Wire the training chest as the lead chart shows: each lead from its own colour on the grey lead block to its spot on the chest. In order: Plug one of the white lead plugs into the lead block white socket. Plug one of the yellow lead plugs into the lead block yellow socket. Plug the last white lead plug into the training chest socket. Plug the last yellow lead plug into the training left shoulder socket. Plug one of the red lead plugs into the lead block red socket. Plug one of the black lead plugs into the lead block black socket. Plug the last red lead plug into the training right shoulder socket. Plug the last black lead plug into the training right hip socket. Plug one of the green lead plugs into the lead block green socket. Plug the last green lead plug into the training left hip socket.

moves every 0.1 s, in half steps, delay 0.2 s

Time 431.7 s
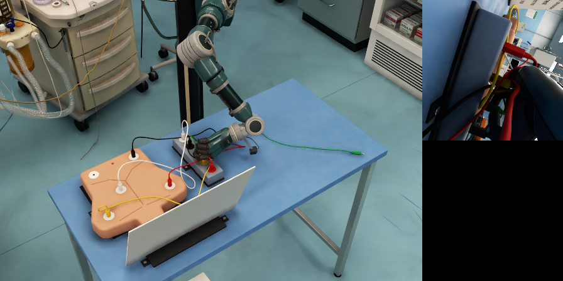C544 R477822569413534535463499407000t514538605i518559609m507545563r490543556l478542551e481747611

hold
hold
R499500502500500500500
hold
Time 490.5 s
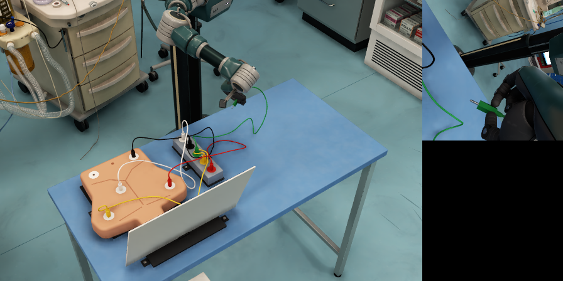C544 R516799604534590526434504575002t517534607i519557606m507546562r489543555l478543550e462737630

hold
hold
hold
hold
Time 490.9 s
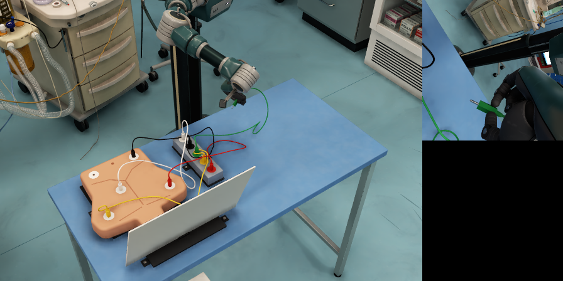C544 R516799604534590526434504575002t517534607i519557606m507546562r489543555l478543550e462737630

Rt501509495i502491494r500500501l501499501
hold
R494490501500502500500
R484470495501510498500
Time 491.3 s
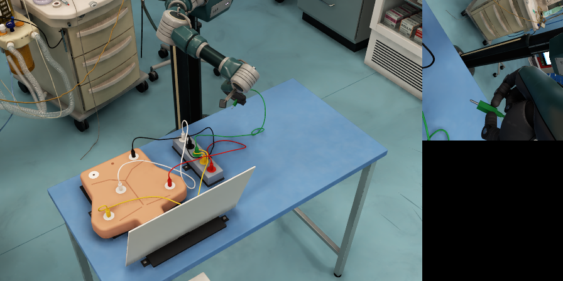C544 R516799604534590526434504575002t518534607i519557606m507546562r489543556l478542550e462737630

R463452485504520495500
R436448472507536490500
R414456461508548486500
R403470456509554484500
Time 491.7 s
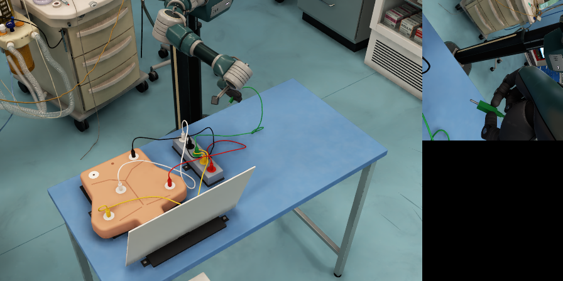C544 R512792602538589524441504581002t518534607i519557606m507546563r490543556l478542551e459736631

R403480456507556483500
R408488457505556484500
R408492457503554482500
R406496458503554482500
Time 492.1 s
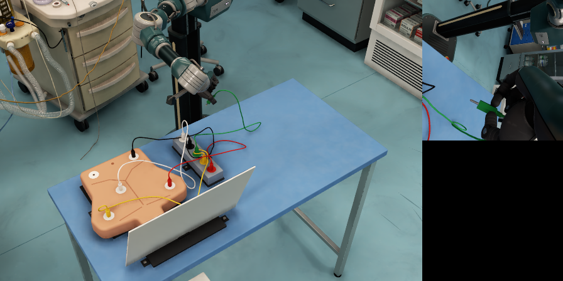C544 R492786592555583510477503597002t518534607i519557606m507546563r490543556l478542551e440740634

R405498457500554483500t501510495i502490494
R406500458497554483500t501511495
R406502458496556482500t501509495i502491494
R408504459496556482500t501512494i501489493
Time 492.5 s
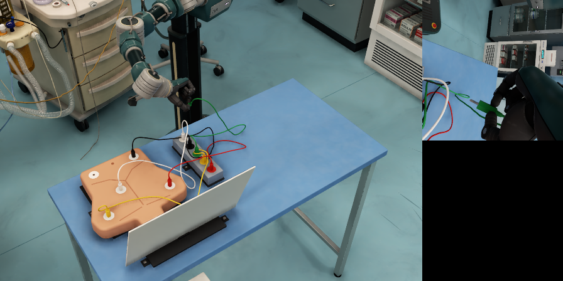C544 R473786581564576488516503599002t518534607i519557606m507546563r489543556l478542551e425747639

R405506460495554484500t501509495i500491494
R408508459492554484500
R408510459488556486500
R408512459488556486500t502511495e463546537
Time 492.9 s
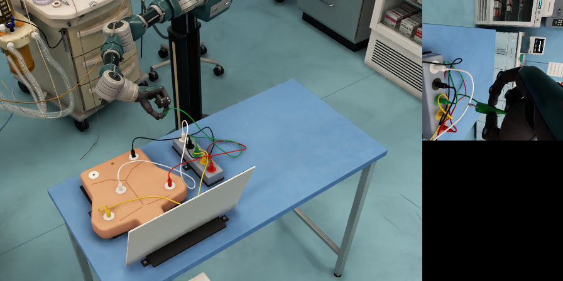C544 R454787571563567460553502585002t517534607i521557606m507546563r490543556l478542551e413756647

R408512459487554488500e471544533
R411516459487554488500t502513493i503488493
R412518457486556489500t502516491i503486491
R412520457484556491500t502518490i503484489
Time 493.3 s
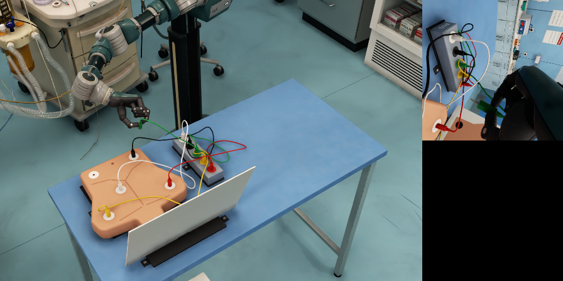C544 R434789561547557433581502558002t518534606i519557606m507546563r489543556l478542551e404766655

R411522459483556493500t502520488i504483487
R412526457484556495500t503522486i504481485e489536524
R413532456482556497500e497538518
R414540454481554499500e506538512
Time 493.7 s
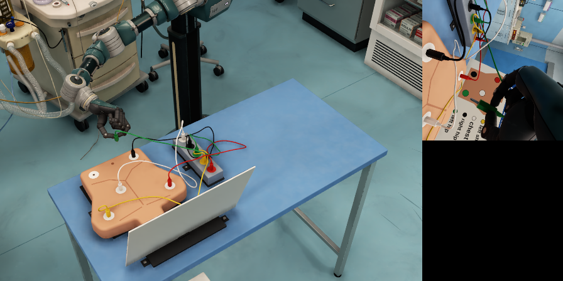C544 R414794551519546414598500522001t518535606i519557606m507546563r489543556l478542551e399773663

R422546460483548500500
R446548472489536502500
R473538485493522502500
R492520497t503521487i504481486
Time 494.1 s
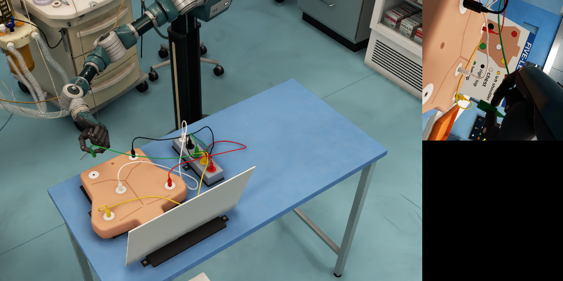C544 R395802542488536407599500487001t518535606i519557606m507546563r489543556l478542551e399780666

Rt502517490i503485489m500500499r500500499l500501499
Rt501512494i502488493m500500498r500501498
Rt501509496i501491495m500500499
Rr500501500
